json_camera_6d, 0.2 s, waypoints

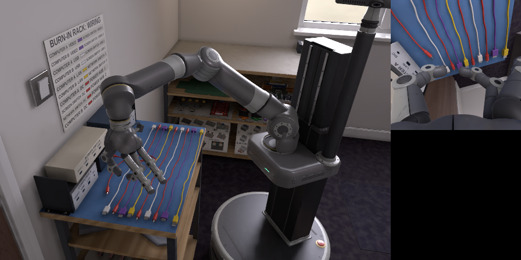R -223 150 998, -1 91 41, 86 21 -46, 24, tips 0 -31 157, 30 125 157, 0 16 160, -30 125 156. Base. Camera 756, 3 -85 -52
{"arm": {"position": [-0.223, 0.150, 0.998], "rotation": [0.508, -0.350, 0.787, 0.862, 0.213, -0.461], "gripper": 0.024, "thumb": [0.000, -0.031, 0.157], "index": [0.030, 0.125, 0.157], "middle": [0.000, 0.016, 0.160], "ring": [-0.030, 0.125, 0.156]}, "base": [0.000, 0.000, 0.000]}

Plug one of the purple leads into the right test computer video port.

{"arm": {"position": [-0.225, 0.169, 0.985], "rotation": [0.386, -0.419, 0.822, 0.922, 0.151, -0.356], "gripper": 0.018, "thumb": [0.000, -0.025, 0.158], "index": [0.030, 0.125, 0.157], "middle": [0.000, 0.016, 0.160], "ring": [-0.030, 0.125, 0.156]}, "base": [0.000, 0.000, 0.000]}
